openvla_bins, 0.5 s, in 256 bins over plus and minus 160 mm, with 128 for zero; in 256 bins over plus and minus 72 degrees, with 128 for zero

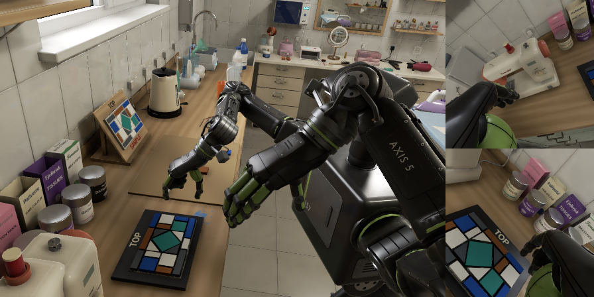R -114 133 965, -8 89 44, -98 1 -21, 47, tips 15 5 123, 15 90 124, 6 44 74, -10 40 66, -21 39 60. L 68 95 545, -7 87 48, 98 -3 20, 96, tips 15 12 123, 21 -106 124, 4 -106 125, -13 -107 122, -28 -104 102. Base. Camera 725, 7 -87 -48

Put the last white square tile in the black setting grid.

156 105 103 134 112 119 125 128 128 128 128 128 128 128 128 128 128 128 128 128 128 128 128 128 128 128 128 128 255 128 128 128 128 128 128 128 128 128 128 128 128 128 128 128 128 128 128
